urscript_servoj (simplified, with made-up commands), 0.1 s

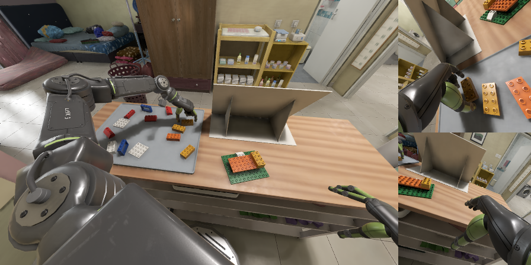R joints -13 57 12 132 -110 53 -166, 391 -241 72, 15 39 -91, 91 31 28, 96, tips 15 -12 123, 21 106 124, 4 106 125, -13 107 122, -28 104 102. L joints 100 70 -116 82 128 -50 -59, 497 391 37, 0 0 -100, -60 80 0, 51, tips 15 -2 124, 15 -92 125, 7 -43 74, -10 -40 66, -21 -39 59. Torso joints 340. Base. Head 33 47. Camera 87 44 509, 57 38 -73, 55 -84 0
right: servoj([-0.2271, 1.0013, 0.2134, 2.3065, -1.9186, 0.9175, -2.8974])
right: rq_move(0)
right: set_thumb([0.015, -0.012, 0.123])
right: set_index([0.021, 0.106, 0.124])
right: set_middle([0.004, 0.106, 0.125])
right: set_ring([-0.013, 0.107, 0.122])
right: set_little([-0.028, 0.104, 0.102])
left: servoj([1.7494, 1.2259, -2.0301, 1.4289, 2.2386, -0.8721, -1.0329])
left: rq_move(121)
left: set_thumb([0.015, -0.002, 0.124])
left: set_index([0.015, -0.092, 0.125])
left: set_middle([0.007, -0.043, 0.074])
left: set_ring([-0.010, -0.040, 0.066])
left: set_little([-0.021, -0.039, 0.059])
set_torso([0.340])
set_base([0.000, 0.000, 0.0000])
set_head([0.5821, 0.8186])

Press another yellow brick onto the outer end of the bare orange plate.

left: servoj([1.7358, 1.2253, -2.0281, 1.4284, 2.2417, -0.8603, -1.0415])
left: rq_move(119)
left: set_thumb([0.015, -0.001, 0.124])
left: set_middle([0.007, -0.043, 0.073])
set_base([0.000, 0.000, -0.0001])
